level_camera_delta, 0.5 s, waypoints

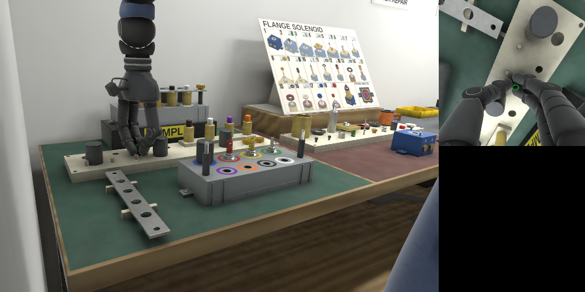R -180 222 723, 0 100 1, -81 0 59, 0, tips 0 -10 177, 15 10 178, -15 11 179. Base. Camera 268, 1 28 96, 100 -4 0

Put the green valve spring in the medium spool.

R500488500t500504499i500498499m500497499 B499500500
